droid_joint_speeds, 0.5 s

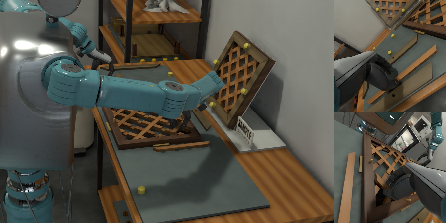R joints 89 13 -90 53 119 -82 -100, 539 -55 48, 4 3 -100, -69 73 -1, 11, tips 15 33 124, 21 60 125, 4 59 125. L joints 98 103 -112 136 43 -42 48, 382 385 56, 0 0 -100, -100 8 0, 25, tips 15 -27 124, 21 -67 125, 4 -67 125. Torso joints 220. Base. Camera -177 -1454 965, 38 79 -48, 92 -39 8

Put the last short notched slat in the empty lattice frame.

[-0.02, -0.02, 0.00, -0.07, -0.01, -0.02, -0.05, 1.00, 0.000, 0.000, 0.000, 0.000, 0.000, 0.000, 0.000, 0.000, 0.000, 0.00, 0.00, 0.00, 0.00, 0.00, 0.00, 0.00, 0.73, 0.000, 0.000, 0.000, 0.000, 0.000, 0.000, 0.000, 0.000, 0.000, 0.000, 0.000, 0.000, 0.000]
